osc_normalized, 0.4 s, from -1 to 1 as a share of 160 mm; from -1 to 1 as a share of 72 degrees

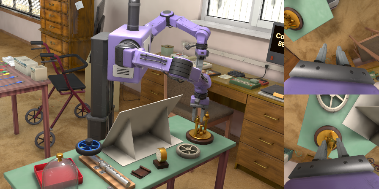R 445 -70 134, 0 -1 -100, -100 -2 0, 32. L 422 279 320, 1 1 -100, -23 97 1, 32. Base. Camera 408 -1773 884, -15 92 -35, 98 18 6

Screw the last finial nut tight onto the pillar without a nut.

[0.005, 0.002, -0.004, 0.002, 0.002, 0.628, 0.31, 0.000, 0.000, 0.000, 0.000, 0.000, 0.000, 0.31, 0.000, 0.000, 0.000]
